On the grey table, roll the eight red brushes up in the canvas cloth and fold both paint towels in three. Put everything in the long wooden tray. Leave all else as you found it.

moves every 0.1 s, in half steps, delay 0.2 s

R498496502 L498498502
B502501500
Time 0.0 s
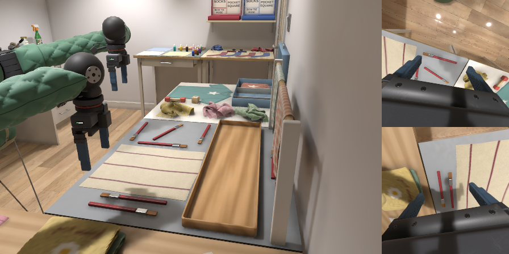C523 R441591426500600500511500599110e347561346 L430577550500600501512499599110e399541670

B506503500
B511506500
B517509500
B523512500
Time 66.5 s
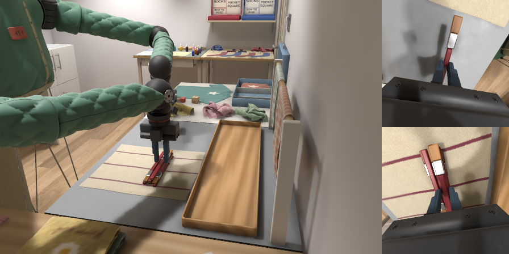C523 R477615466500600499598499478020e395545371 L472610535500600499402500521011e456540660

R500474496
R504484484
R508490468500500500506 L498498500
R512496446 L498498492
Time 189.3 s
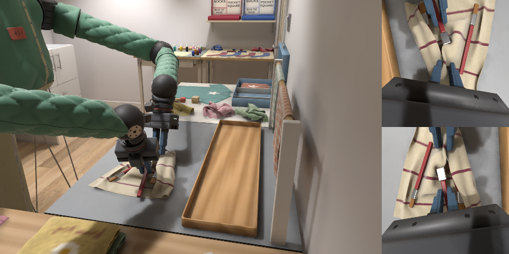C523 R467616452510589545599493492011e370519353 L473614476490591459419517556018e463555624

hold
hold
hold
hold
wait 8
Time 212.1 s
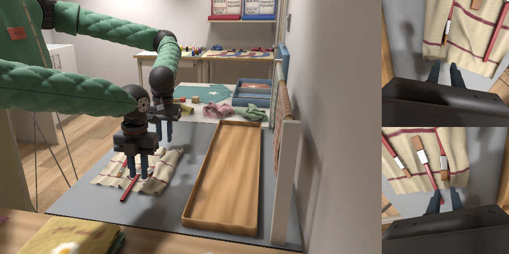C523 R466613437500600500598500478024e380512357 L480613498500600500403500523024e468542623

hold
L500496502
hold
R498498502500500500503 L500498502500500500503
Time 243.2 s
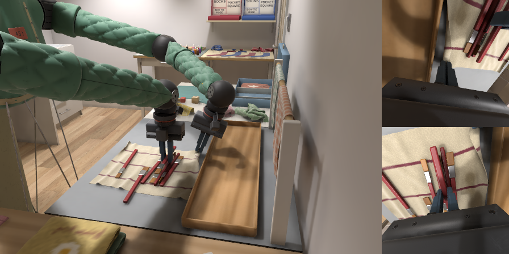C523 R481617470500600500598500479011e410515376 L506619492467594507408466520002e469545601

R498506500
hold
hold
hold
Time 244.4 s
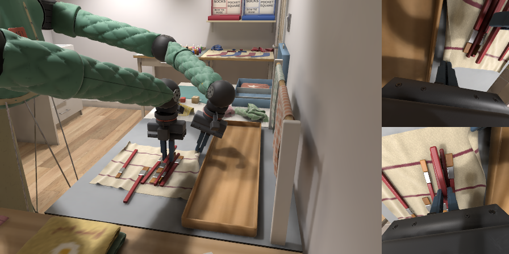C523 R482616470500600500597500477011e411515376 L506619492467594507408466520002e469545601

R502500500
R500504502
R498506502
R498506502
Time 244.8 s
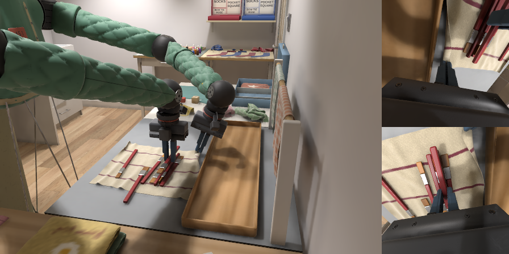C523 R483617469500600500597500474011e411515376 L506619492467594507408466520002e469545601

R498504502
R498500502500500500505
hold
hold
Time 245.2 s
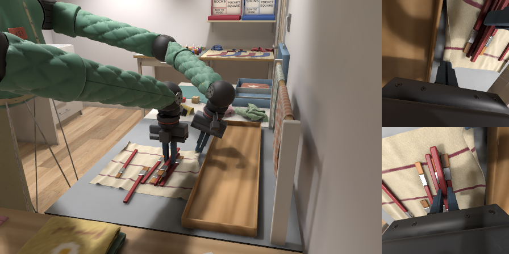C523 R483618469500600500597500474011e411516377 L506619492467594507408466520002e469545601

hold
R498496502500500500506
hold
hold
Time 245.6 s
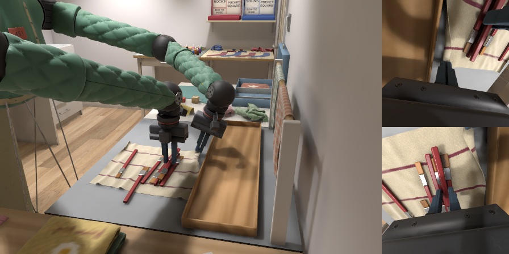C523 R483618469500600500597500474022e411516376 L506619492467594507408466520002e469545601

R498488502
R498478502
R498472502
R496474500
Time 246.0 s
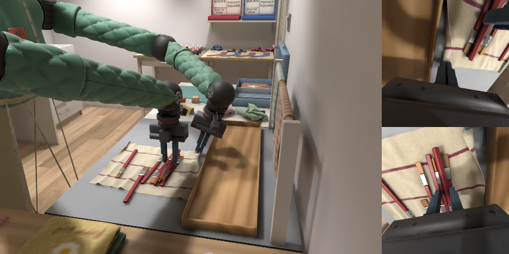C523 R483617469500600500597500474022e411515376 L506619492467594507408466520002e469545601

R488482492498498498500
R478492480500496500500
R462500464500494500500
R446502450500492500503e452496464
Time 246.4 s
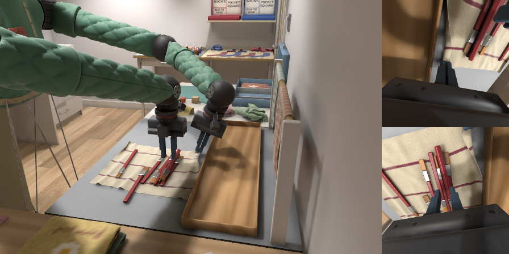C523 R481613467500600500597500475022e408514374 L506619492467594507408466521002e469545601

R436504440500492500500
R432502434500490500500
R432502434500490500500
R438502442498492500500
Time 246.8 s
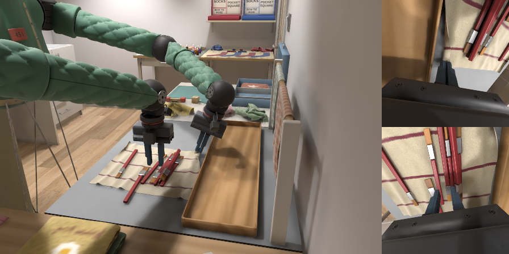C523 R470615455500600500598500481025e394513364 L506619492467594507408466520002e469546601

R452502456498494500500
R470500472
R486498488500498502500
hold
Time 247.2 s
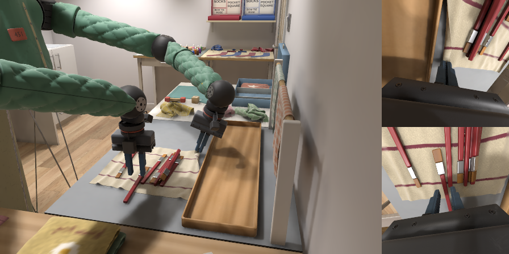C523 R460615445501600500599499486025e382513358 L506619492467594507408466520002e469546601

R498496502
hold
hold
hold
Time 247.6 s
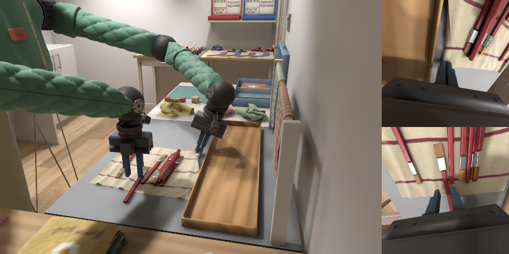C523 R459615445500600500599500486025e381513357 L506619492467594507408466520002e469546601

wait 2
R498502502e514496506
R498508500e514498506
R500512498e512508506
R500518496e512512506
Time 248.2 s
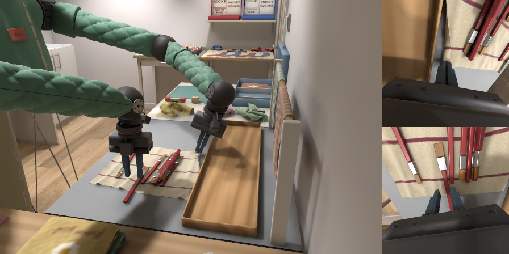C523 R459616445500600500599500486025e381512358 L506619492467594507408466520002e469546601

R500520496e512512506
R498520498500500500497
R498516498
R500510500
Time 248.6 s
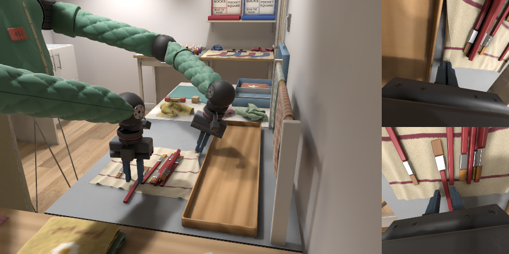C523 R459620443500600500599500486025e382514358 L506619492467594507408466520002e469545601

hold
R498498502
R498496500500500498496
hold
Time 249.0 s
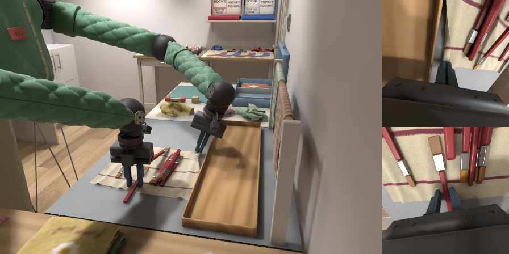C523 R460623443500600500599500486022e382515358 L506619492467594507408466520002e469545601

hold
hold
R498498502500500500496
hold
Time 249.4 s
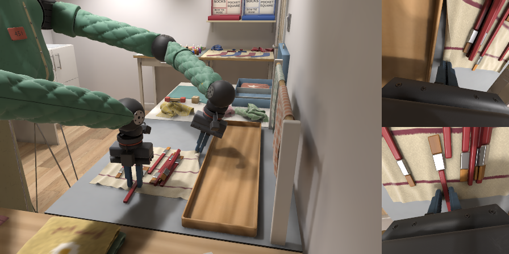C523 R460623443501600500599499486018e382515358 L506619492467594507408466520002e469545601

R498496502500500500496
hold
R498496502498500500497
hold
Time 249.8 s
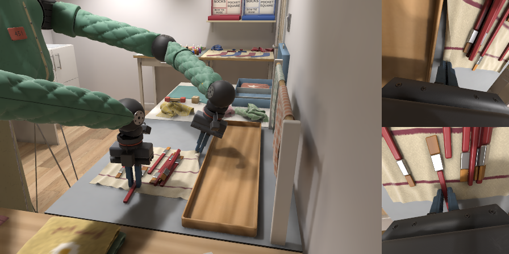C523 R460623443501600501599500486012e381515358 L506619492467594507408466520002e469545601

hold
hold
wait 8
R498490502
R496482502
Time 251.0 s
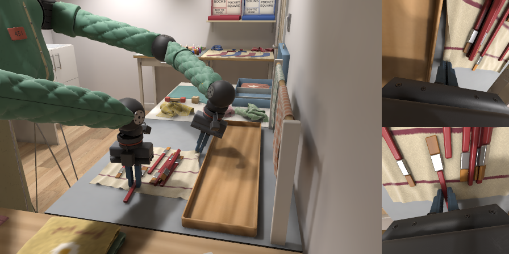C523 R460623443501600500599499486011e382515358 L506619492467594507408466520002e469545601

R496476504
R496476506
R496484516500502500500
R498492530500504500500
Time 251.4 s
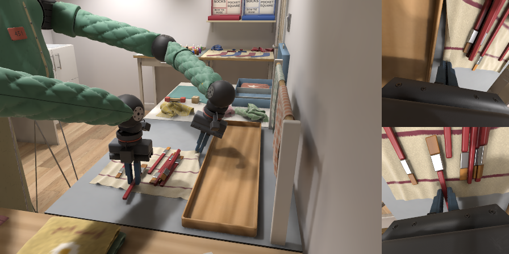C523 R459619444501600500599499486011e381514357 L506619492467594507408466520002e469545601

R502496550500508500500
R504496564500510500500e558506530
R504496568500510500500
R504496562500510500500
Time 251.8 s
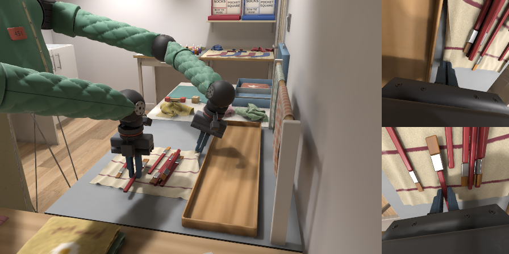C523 R460618454500600500598500480011e387514361 L506619492467594507408466520002e469545601

R504500546500508500500
R506504538500506500500
R506508530500506500500
R506510528500506500500
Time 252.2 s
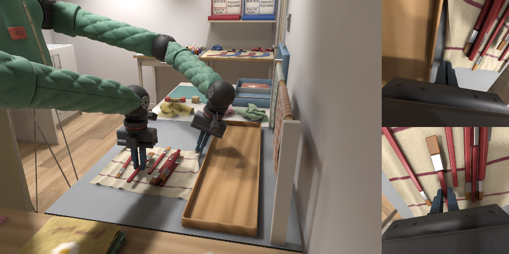C523 R461619462500600500597500475011e395516365 L506619492467594507408466521002e469545601

R504510522
R504508516
R504502508
R506498502
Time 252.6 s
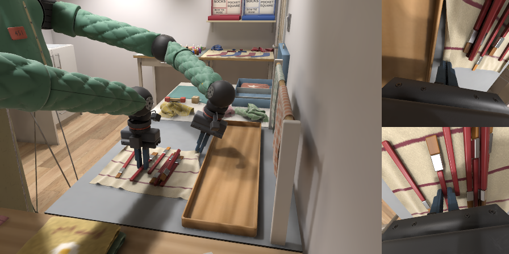C523 R462622467500600500596500473011e400518368 L506619492467594507408466520002e469545601

R508496498
R512498498
R514498498
R512498498e514500510
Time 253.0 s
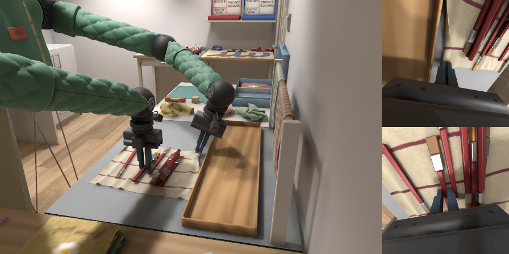C523 R465622466500600500596500473011e400518369 L506619492467594507408466520002e469545601

R510496500e512500508
R506494502e510500506
R500488502
R498482502
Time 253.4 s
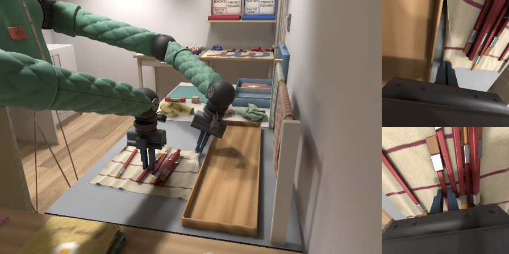C523 R467622466500600500596500473011e402517369 L506619492467594507408466520002e469545601

R496476502
R498476502
R506482500
R516490498
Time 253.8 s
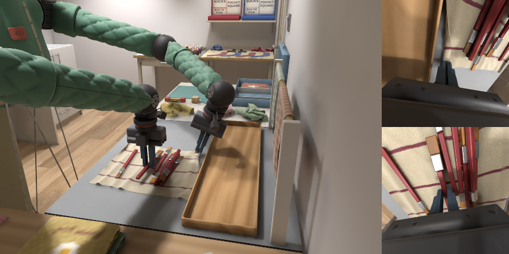C523 R467618466500600500596500473011e401516369 L506619492467594507408466520002e469545601

R528494494
R534494494
R532494494
R522496498
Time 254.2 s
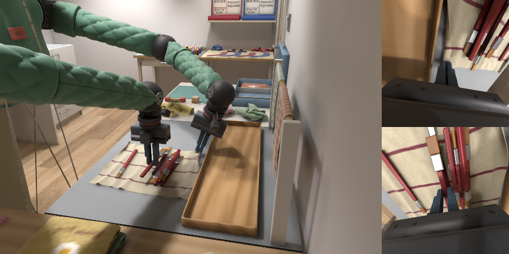C523 R473617464500600500596500473011e402515370 L506619492467594507408466520002e469545601

R510500500
R502504500
R498508500
R498508502e512502508
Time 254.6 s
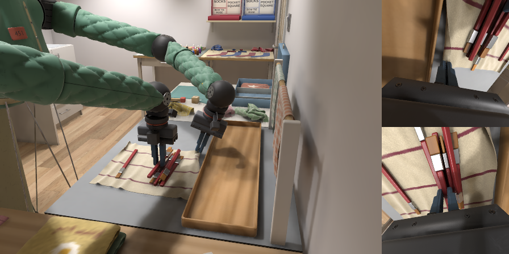C523 R475618464500600500596500473011e403516371 L506619492467594507408466520002e469545601

Re512500508
hold
hold
hold
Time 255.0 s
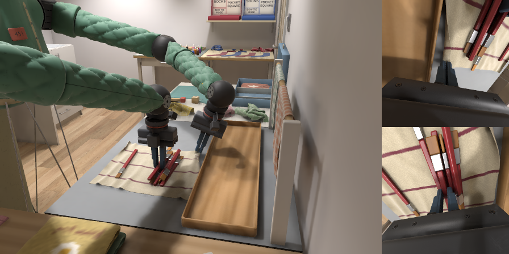C523 R476619464500600500596500473011e404515371 L506619492467594507408466520002e469545601

R498498502
R500500502
hold
R500498502500502500504
R498496502
R498496502500500500504
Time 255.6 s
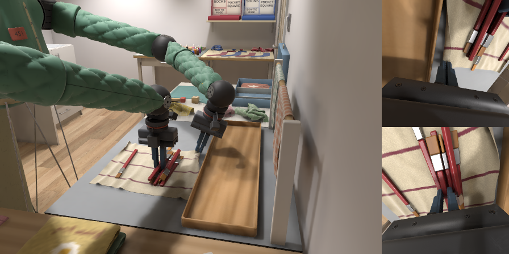C523 R476619464500600500596500473011e404516371 L506619492467594507408466520002e469545601

hold
R498496502
R498486502
R498476502
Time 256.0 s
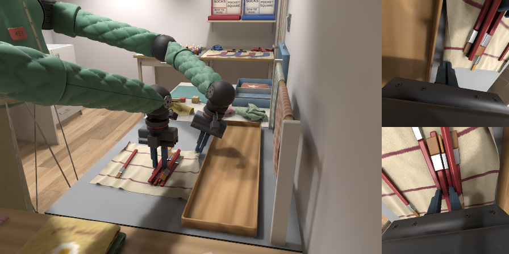C523 R476619464500600500596500472020e404516371 L506619492467594507408466520002e469545601

R498470502
R496472502
R488480506
R476490512500498500503
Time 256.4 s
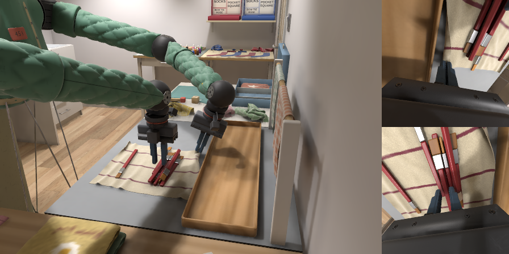C523 R475614464500600500596500472020e403514370 L506619492467594507408466520002e469545601

R458498520500494500500
R442500526500492500505
R432498532500492500500e498508500
R430498534500492500500e500504500
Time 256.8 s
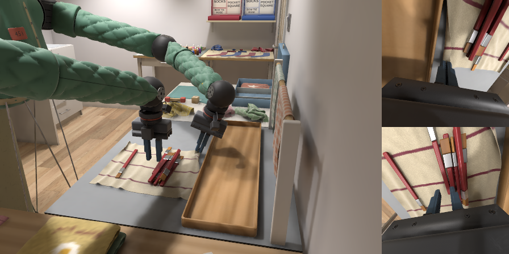C523 R468614467500600500597500476025e401514369 L506619492467594507408466520002e469545601

R432498532500492500500e500504500
R442502528500492500500
R450504526500492500500
R458510524500492500500 L498498502
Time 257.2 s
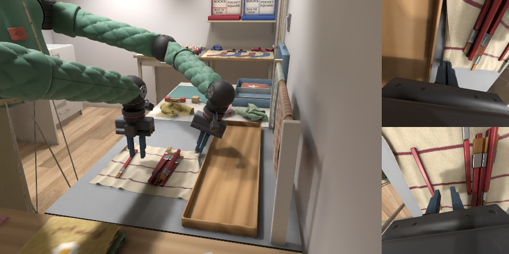C523 R455614473501600500598499481025e400515368 L506619492467594507408466520002e469545601

R468512522500494502500
R476512516500496502500
R486506510
hold
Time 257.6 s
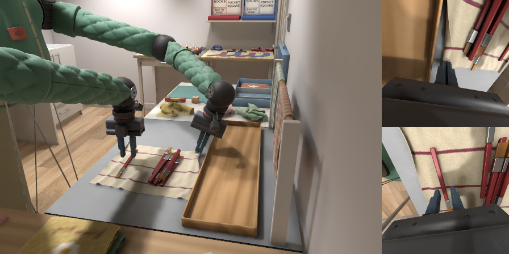C523 R448617477500600500599500486025e401517369 L506619492467594507408466520002e469545601

hold
hold
R498502502
R498508502
R496516504
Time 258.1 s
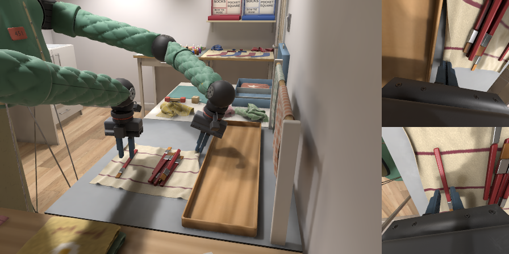C523 R447618477500600501599500486025e401517369 L506619492467594507408466520002e469545601

R496518504
R496518502
R496512500
R496506502
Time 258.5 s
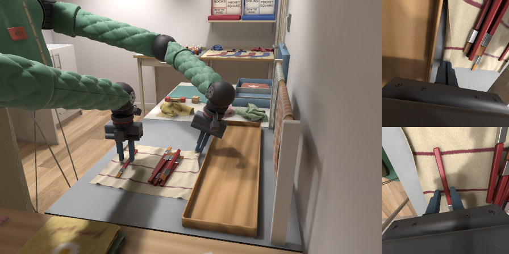C523 R447622478500600501599500486025e402520370 L506619492467594507408466520002e469545601

Re508500506
hold
R498496502498498498496
hold
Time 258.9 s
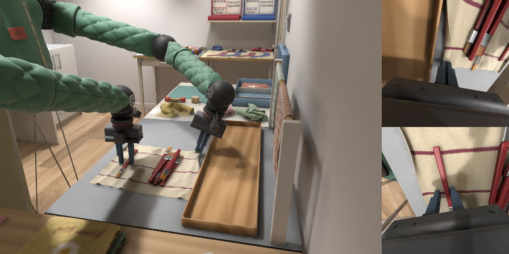C523 R447623478500600500599500486025e402520370 L506619492467594507408466520002e469545601

R498496502500500500500
R500496502500502500496
R498498502500500500500
R498498502
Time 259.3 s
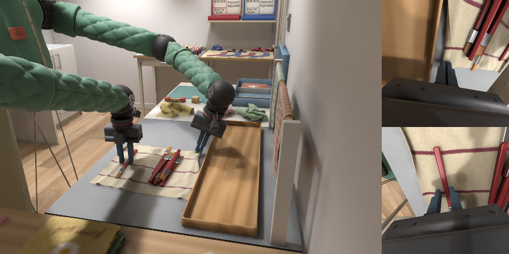C523 R447623478500600500599500486017e402520370 L506619492467594507408466520002e469545601

hold
hold
R498498502500500500496
hold
R498496502500500500497
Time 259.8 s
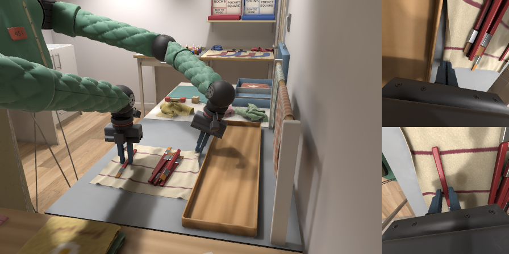C523 R447623478500600500599500487012e402520370 L506619492467594507408466520002e469545601

R498496502
R498496502500500500497
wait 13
R500490502
R502480500
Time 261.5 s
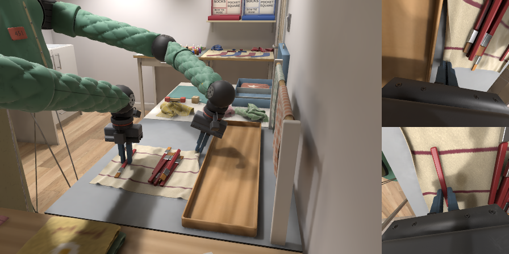C523 R447623478500600500599500487011e402520370 L506619492467594507408466520002e469545601

R504472500
R506470500
R516472496498502500500
R528476492500504500500
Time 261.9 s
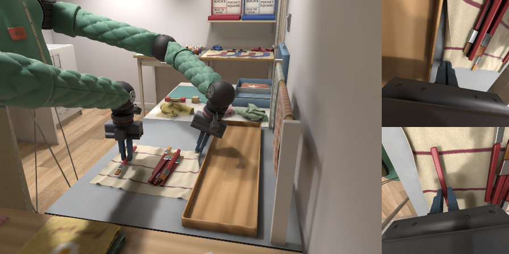C523 R448618477500600500599500487011e401518369 L506619492467594507408466520002e469545601

R542480486500506500500e508486504
R550484482500508500500
R554486482500508500500
R554490482500508500500
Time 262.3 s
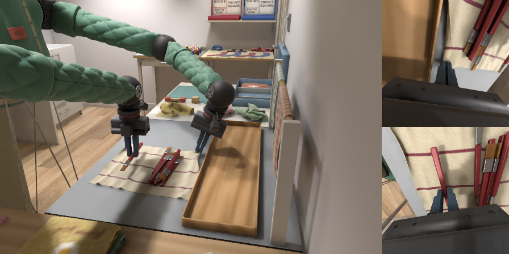C523 R456615474500600500598500483011e402515369 L506619492467594507408466520002e469545601

R552494482498506498500
R550496484498506498500
R548498486500506500500e520498514
R548498484500506500500
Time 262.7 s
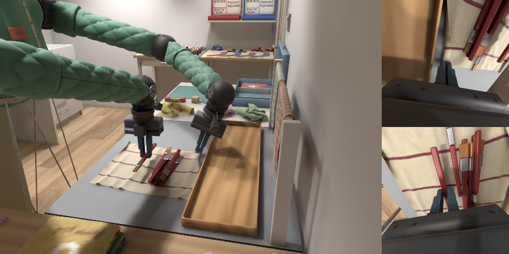C523 R467614470500600500598500478011e404514371 L506619492467594507408466520002e469545601

R546498486
R540500488500504498500
R528502492
R518502494
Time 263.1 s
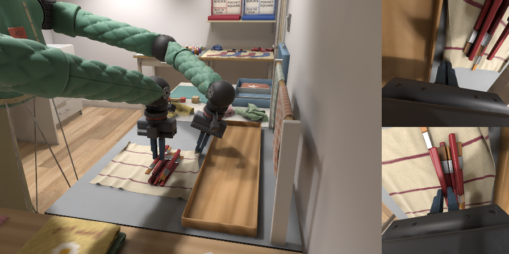C523 R478614467500600500597500474011e406514372 L506619492467594507408466520002e469545601

R508504498
R502508502
R498510502
R498508502
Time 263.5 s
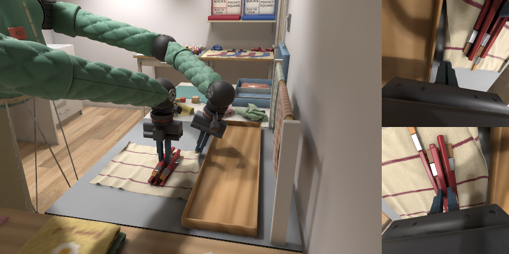C523 R479616466500600500597500474011e407515373 L506619492467594507408466520002e469545601

hold
hold
hold
hold
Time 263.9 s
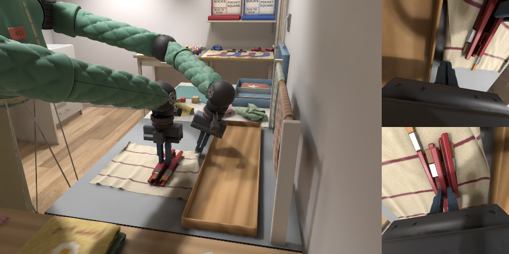C523 R479617466501600500597500474011e407515373 L506619492467594507408466520002e469545601

hold
R498498502
R498500502
R498502502
hold
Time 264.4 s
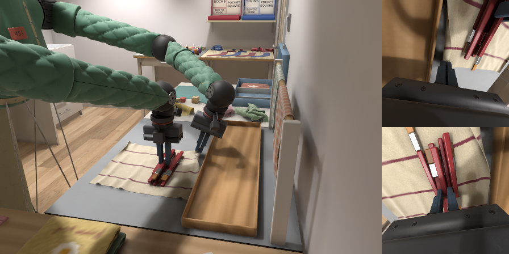C523 R479618466501600500597499474011e407515373 L506619492467594507408466520002e469545601

hold
R498498502500500500503
hold
R498496502500500500507
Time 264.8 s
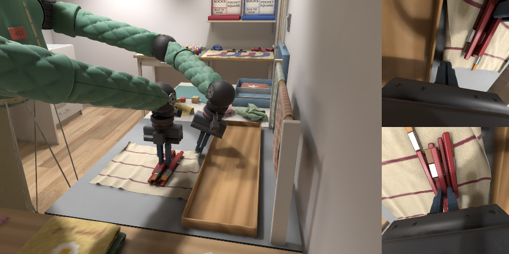C523 R479618466501600500597500474014e407516373 L506619492467594507408466520002e469545601

R498496502
R498494502
R498488502
R498478502
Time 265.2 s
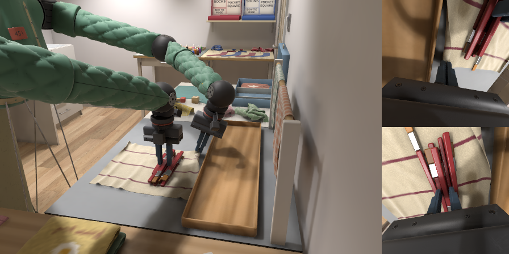C523 R479618466500600500597500474019e407516373 L506619492467594507408466520002e469545601

R498472502
R498472504
R498482516498500498500
R496490532498500496500e524500518
